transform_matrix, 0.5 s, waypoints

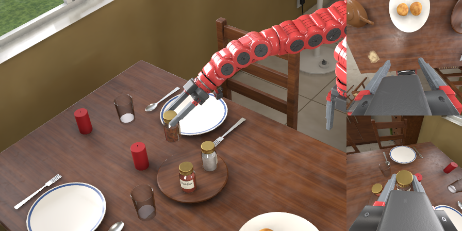R 844 -519 248, 74 -36 -57, -43 -90 1, 43. L 687 -17 338, 0 0 -100, 0 -100 0, 80. Camera 1638 429 1272, -50 -59 -64, -69 72 -12
right matrix: 0.515 -0.430 0.742 0.844 -0.239 -0.903 -0.357 -0.519 0.823 0.006 -0.568 0.248; gripper: 0.043
left matrix: 1.000 0.000 -0.003 0.687 0.000 -1.000 0.002 -0.017 -0.003 -0.002 -1.000 0.338; gripper: 0.080

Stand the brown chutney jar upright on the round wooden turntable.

right matrix: 0.515 -0.430 0.742 0.844 -0.239 -0.903 -0.357 -0.520 0.823 0.006 -0.568 0.197; gripper: 0.030
left matrix: 1.000 0.001 -0.003 0.686 0.001 -1.000 0.002 -0.017 -0.003 -0.002 -1.000 0.287
